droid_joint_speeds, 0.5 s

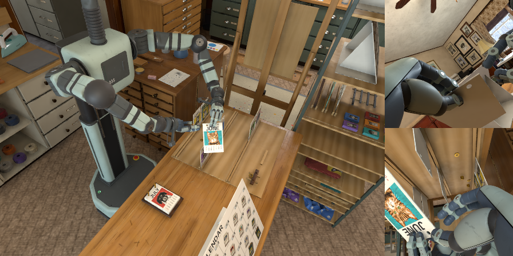R joints 113 11 29 106 -27 13 154, 526 69 266, 76 65 -1, -42 48 -77, 14, tips 13 26 104, 20 52 105, 6 53 105, -8 33 55. L joints 92 43 37 82 -53 -19 -72, 574 117 270, 28 -74 -61, -42 48 -77, 0, tips 12 -35 104, 20 -44 105, 5 -45 105, -9 -36 47. Torso joints 821. Base. Camera 915 -620 1048, -37 61 -71, 83 55 4

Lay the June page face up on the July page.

[-0.12, 0.02, 0.05, -0.09, -0.10, 0.03, 0.00, 0.83, 0.000, 0.000, 0.000, 0.000, 0.000, 0.000, 0.000, 0.000, 0.000, 0.000, 0.000, 0.000, 0.00, 0.00, 0.00, 0.00, 0.00, 0.00, 0.00, 1.00, 0.000, 0.000, 0.000, 0.000, 0.000, 0.000, 0.000, 0.000, 0.000, 0.000, 0.000, 0.000, 0.000, 0.000, 0.000, 0.000]
